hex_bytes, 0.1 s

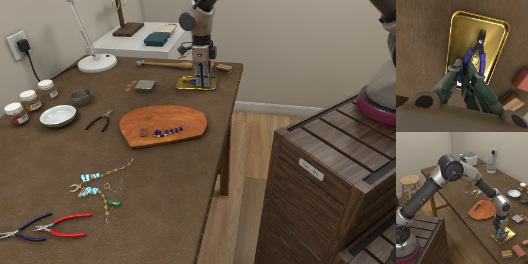R -1 496 946, 1 100 -1, 23 0 97, 10. Camera 520, -3 61 79, 100 4 0

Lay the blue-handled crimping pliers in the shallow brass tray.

7FE7FA810800800800C5D
